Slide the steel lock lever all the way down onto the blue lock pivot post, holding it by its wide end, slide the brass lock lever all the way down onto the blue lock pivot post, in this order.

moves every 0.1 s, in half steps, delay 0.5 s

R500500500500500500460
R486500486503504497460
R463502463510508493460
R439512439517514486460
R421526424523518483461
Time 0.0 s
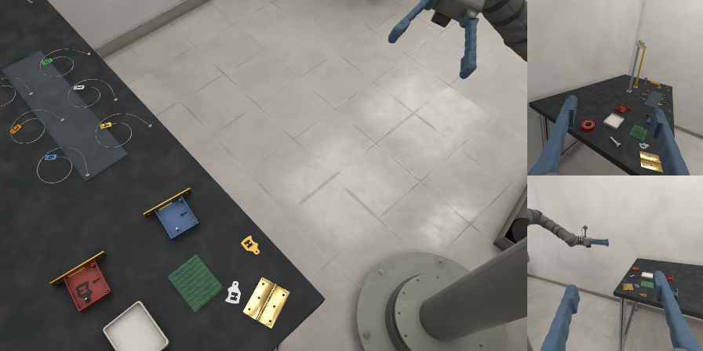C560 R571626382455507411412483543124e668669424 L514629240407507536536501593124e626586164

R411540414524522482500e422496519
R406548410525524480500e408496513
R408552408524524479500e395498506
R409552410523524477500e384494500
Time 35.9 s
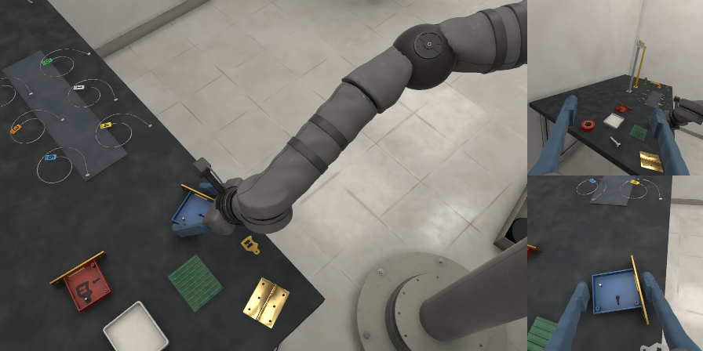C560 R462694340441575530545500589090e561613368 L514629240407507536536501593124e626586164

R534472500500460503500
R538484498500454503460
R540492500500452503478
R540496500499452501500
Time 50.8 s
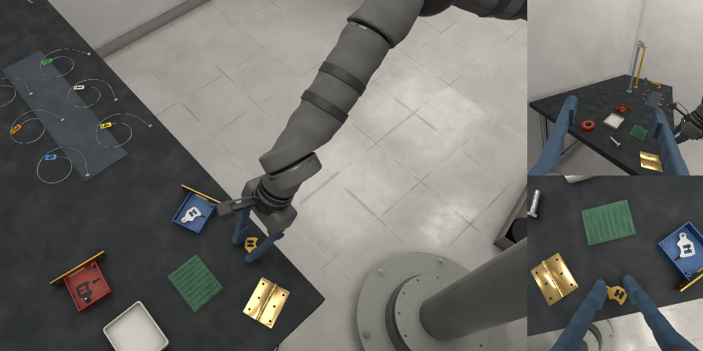C560 R490695319469593480446500584029e559592385 L514629240407507536536501593124e626586164

R500506503500550500500
R501506504500550500500
R501506504500550500500
R500506506501550499500
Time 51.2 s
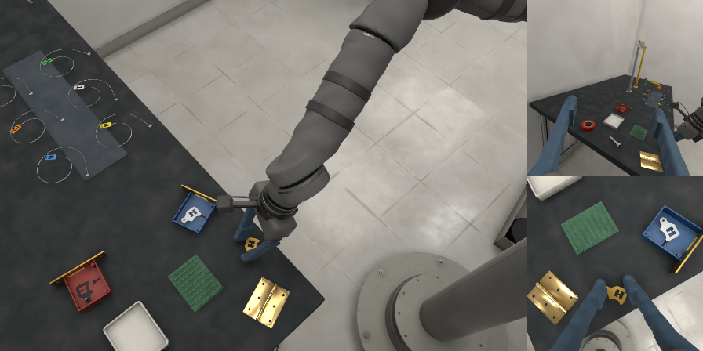C560 R490695320465593488468500595029e559591382 L514629240407507536536501593124e626586164

R500506506501550499500
R500506506500550500500e500520466
R501506504500552500500e500526469
R501506504500552500500
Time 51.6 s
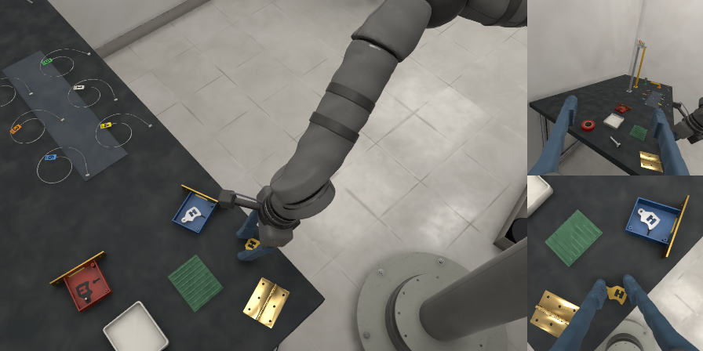C560 R490695320463593499499501600029e559591376 L514629240407507536536501593124e626586164

R501506504500548500500
R500506503501538501500
R500506503501528501500e501518479
R500506503e501516487
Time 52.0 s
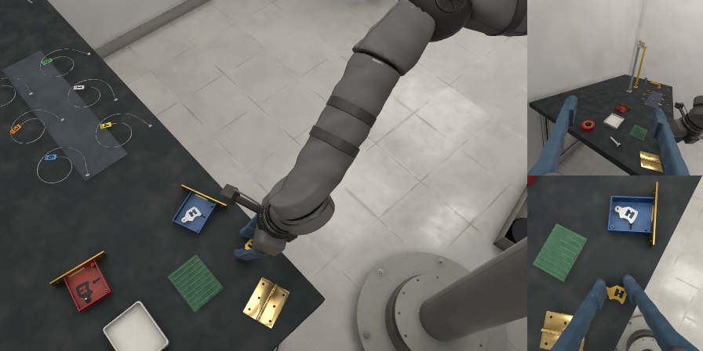C560 R490695321464593508524501597029e559592372 L514629240407507536536501593124e626586164

R500506503501508499500
hold
hold
hold
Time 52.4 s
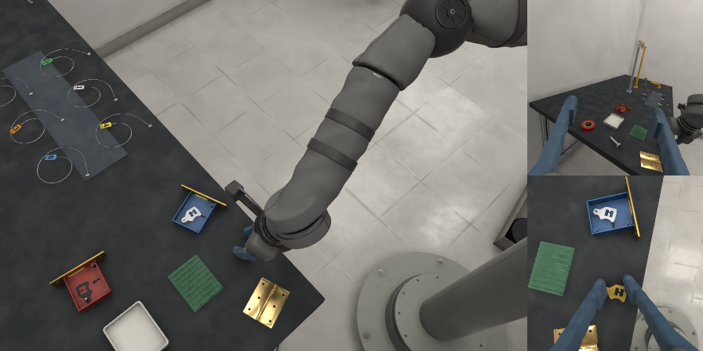C560 R490695321467593518549501587029e559596366 L514629240407507536536501593124e626586164

R499502501500490500500
R497498500500480500500
R497492500500472500500
R497484500503470500479
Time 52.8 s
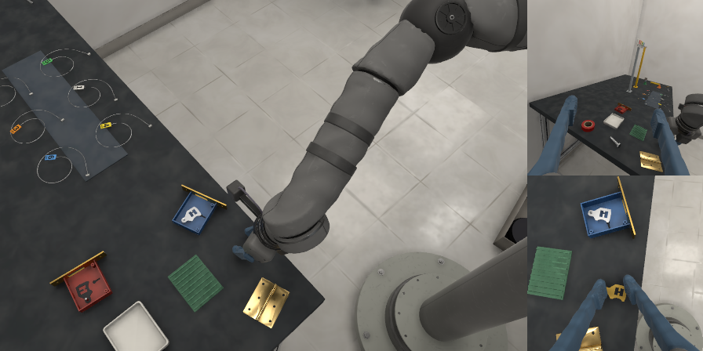C560 R490695321468593519552501585029e559597366 L514629240407507536536501593124e626586164

R484472504503466503500
R470466513504462507500
R458468520501458510500
R452474520503456511500
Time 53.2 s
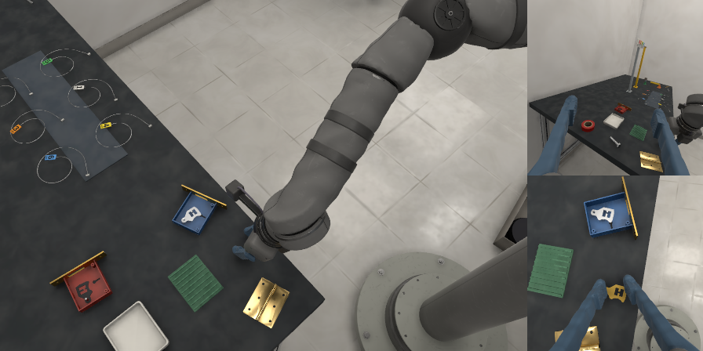C560 R490695321467593517547501588029e559596367 L514629240407507536536501593124e626586164

R449482523501456513500
R449488523501454513500
R449492523500454514500
R449494523499454513500
